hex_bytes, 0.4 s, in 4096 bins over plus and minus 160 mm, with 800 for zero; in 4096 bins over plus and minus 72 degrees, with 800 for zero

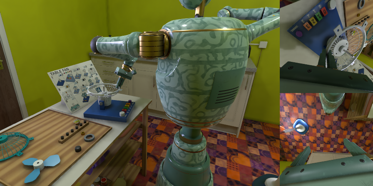R 529 171 1195, -1 100 0, -99 -1 13, 110. L -142 412 1101, -41 89 -22, -78 -46 -41, 6. Base. Camera 573, 0 38 92, 100 0 0

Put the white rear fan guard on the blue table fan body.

800800800800800800000801805809806800800C9E800800800
